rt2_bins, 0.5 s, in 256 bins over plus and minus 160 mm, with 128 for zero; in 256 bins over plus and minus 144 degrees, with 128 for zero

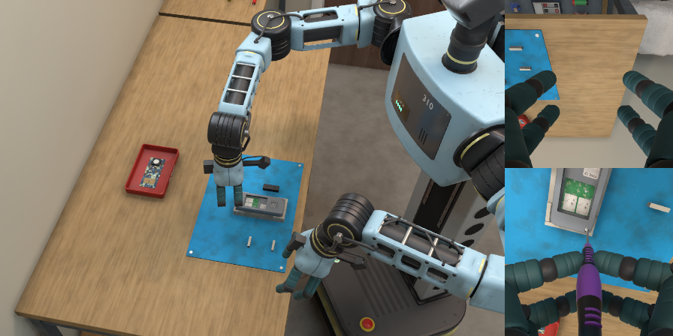R 523 -49 76, 2 1 -100, 23 97 1, 3, tips 18 -10 107, 19 9 107, -19 5 109, -19 -5 109. L 478 233 178, 31 -17 -94, 49 87 0, 58, tips 19 37 131, 19 -36 131, -19 -37 131, -19 36 131. Base. Camera 707 680 1135, -19 -59 -79, -95 31 0

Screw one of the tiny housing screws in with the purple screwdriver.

0 128 129 135 128 128 134 255 128 128 128 128 128 128 128 128 128 128 128 128 128 128 128 128 128 128 123 128 128 128 128 128 128 128 128 128 128 128 128 128 128 128
